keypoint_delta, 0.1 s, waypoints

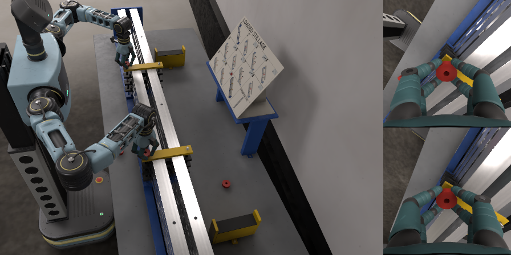R -104 1001 764, 0 100 0, 66 0 75, 14, tips 19 -16 130, 19 14 131, -19 14 131, -19 -15 130. L -263 1002 1342, 0 100 0, 57 0 82, 14, tips 19 14 130, 19 -17 130, -19 -15 130, -19 13 130. Base. Camera 1265, 6 74 67, 100 -8 0

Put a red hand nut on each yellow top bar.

R498501500504500530498500471t499509497i500481492m500482492r500517492 L499501500502500475499500529t498488495i502518493m503516493r503486494 B500500500
